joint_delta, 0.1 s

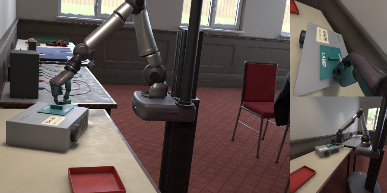R joints 13 20 30 114 18 15 -41, 500 164 120, 0 -1 -100, 79 61 -1, 10, tips 16 30 124, 15 64 125, 7 45 63, -10 42 57, -22 42 51. Torso joints 596. Camera 473 1743 539, -20 -95 -23, -98 19 9

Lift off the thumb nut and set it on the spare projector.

R649588649434496636241490t501517495i503481493m500500500r500501499l501499501
